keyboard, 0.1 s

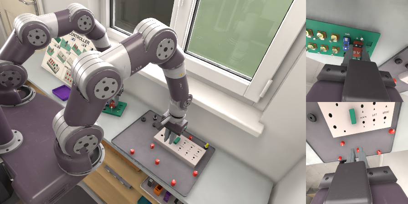R 156 646 561, 0 100 0, 79 0 -61, 14. L -122 722 850, 1 100 1, 98 -1 -22, 25. Base. Camera 1507, 8 63 77, 99 -13 0

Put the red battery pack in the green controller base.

L> f2 x25
